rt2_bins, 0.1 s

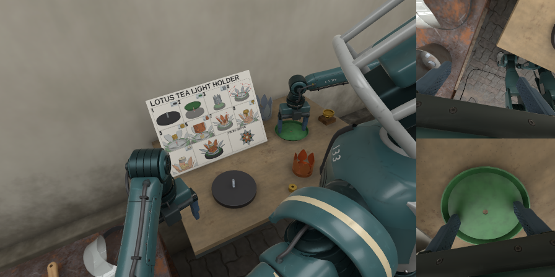R 444 -317 877, 0 1 -100, -65 -76 -1, 90. L 321 352 1050, -1 0 -100, -13 -99 0, 110. Base. Camera -4 452 1571, 62 -45 -64, -66 -75 -11

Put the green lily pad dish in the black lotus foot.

0 128 128 128 128 128 128 46 128 128 128 128 128 128 0 128 128 128
